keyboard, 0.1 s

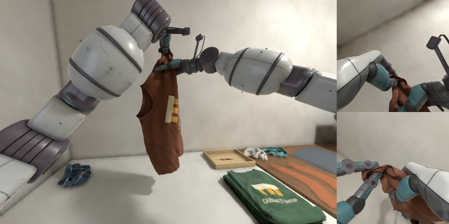R -55 -130 604, -97 18 -14, -14 0 99, 0, tips 21 46 153, 31 61 155, 5 59 153. L -14 -229 591, 4 37 93, -2 93 -37, 0, tips 22 -47 153, 31 -68 156, 5 -62 153. Base. Head -8 8. Camera 565, 0 14 99, 100 0 0

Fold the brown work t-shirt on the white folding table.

-
